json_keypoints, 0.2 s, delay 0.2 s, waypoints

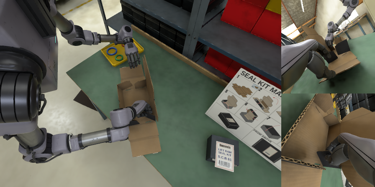R 344 -102 47, 47 -21 -86, 43 90 1, 0, tips 13 41 122, 21 54 125, 5 51 124, -11 50 120, -28 47 109. L 350 233 74, -1 -57 -82, 2 82 -57, 46, tips 13 -10 124, 22 -69 125, 5 -73 125, -13 -70 122, -33 -70 110. Base. Camera 275 -452 841, 8 52 -85, 96 -26 -6
{"right": {"points": [288.4, -77.0, 150.4, 340.1, -111.1, 47.1, 348.7, -93.0, 47.4], "thumb": [13.4, 41.3, 122.4], "index": [21.1, 54.3, 125.2], "middle": [5.0, 51.2, 124.2], "ring": [-11.1, 49.9, 119.6], "little": [-28.1, 47.3, 108.9]}, "left": {"points": [351.4, 301.2, 173.2, 350.4, 260.6, 55.5, 349.1, 206.0, 93.1], "thumb": [13.3, -9.5, 124.5], "index": [22.4, -68.7, 124.6], "middle": [5.0, -73.0, 124.9], "ring": [-12.8, -69.5, 122.0], "little": [-32.9, -70.0, 109.5]}, "base": [0.0, 0.0, 0.000]}

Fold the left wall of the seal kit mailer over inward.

{"right": {"points": [284.6, -77.1, 137.7, 334.0, -111.5, 33.5, 342.8, -92.8, 33.5], "thumb": [20.3, 76.7, 101.7], "index": [19.0, 31.7, 113.5], "middle": [5.0, 41.9, 118.9], "ring": [-11.2, 50.1, 119.3], "little": [-28.5, 48.0, 108.7]}, "left": {"points": [348.6, 277.8, 185.9, 347.9, 236.3, 71.2, 347.1, 198.4, 93.3], "thumb": [15.5, -30.4, 122.1], "index": [22.4, -65.4, 124.1], "middle": [5.0, -70.8, 124.3], "ring": [-12.7, -70.7, 122.0], "little": [-32.7, -71.2, 109.5]}, "base": [0.1, 0.3, 0.000]}
